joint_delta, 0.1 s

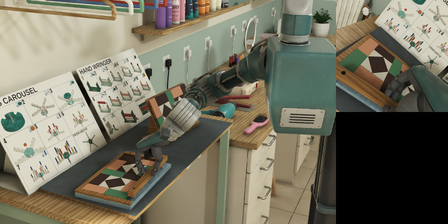R joints 51 34 -79 126 18 -103 95, 439 -40 946, 2 0 -100, 96 -28 2, 14, tips 15 32 124, 24 60 125, 7 60 125, -10 42 56, -22 42 51. Torso joints 788. Base. Camera 245 1249 1609, 10 -93 -34, -99 -11 1

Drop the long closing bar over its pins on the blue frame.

R497497500497497499505486t501512497i499494498m499495498r500500500l501499500
